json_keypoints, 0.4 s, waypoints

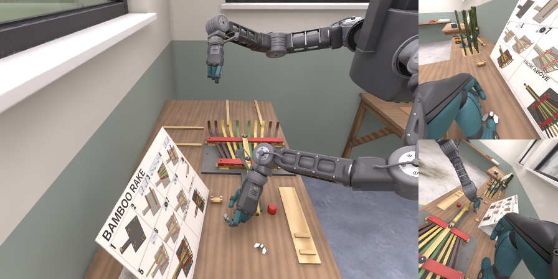R 622 -50 301, 0 0 -100, 9 100 0, 25, tips 16 19 106, 16 75 108, 6 43 74, -10 40 66. L 578 389 19, 47 -10 -88, -7 -99 8, 28, tips 16 -17 107, 16 -77 108, 6 -43 74, -10 -40 66. Base. Camera 621 937 650, 3 -84 -54, -100 -4 0
{"right": {"points": [622.1, -50.5, 421.0, 620.1, -72.3, 300.9, 623.9, -27.8, 301.0], "thumb": [15.9, 19.3, 106.5], "index": [16.3, 74.6, 108.0], "middle": [6.4, 43.2, 74.5], "ring": [-10.2, 40.1, 66.0]}, "left": {"points": [520.8, 401.1, 123.8, 576.1, 365.4, 20.6, 579.3, 413.2, 17.0], "thumb": [16.2, -16.7, 107.2], "index": [16.4, -76.5, 107.9], "middle": [6.4, -43.2, 74.0], "ring": [-10.1, -40.4, 65.7]}, "base": [0.0, 0.0, 0.000]}

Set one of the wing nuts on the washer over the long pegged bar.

{"right": {"points": [622.1, -50.4, 420.8, 620.1, -72.3, 300.7, 624.0, -27.7, 300.9], "thumb": [15.9, 19.1, 106.4], "index": [16.3, 74.7, 108.0], "middle": [6.4, 43.2, 74.6], "ring": [-10.2, 40.1, 66.1]}, "left": {"points": [525.3, 372.4, 126.3, 587.8, 363.6, 21.4, 564.4, 405.1, 15.0], "thumb": [16.0, -16.9, 106.3], "index": [16.5, -76.6, 107.9], "middle": [6.5, -43.5, 73.6], "ring": [-10.1, -40.4, 65.2]}, "base": [0.0, -0.1, 0.000]}
